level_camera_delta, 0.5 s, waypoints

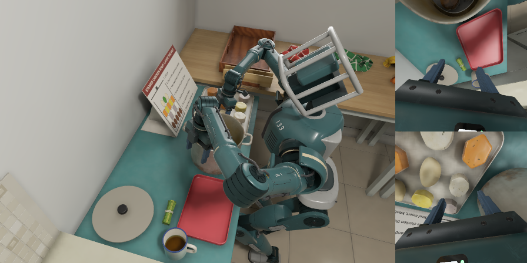R 142 888 959, -16 98 -8, 39 -1 -92, 75. L 17 748 600, -13 99 -11, 63 0 -77, 74. Base. Camera 985, 2 73 69, 100 -3 0

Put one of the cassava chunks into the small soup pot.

R500500500500500500500 L469500404499500500500 B500500500
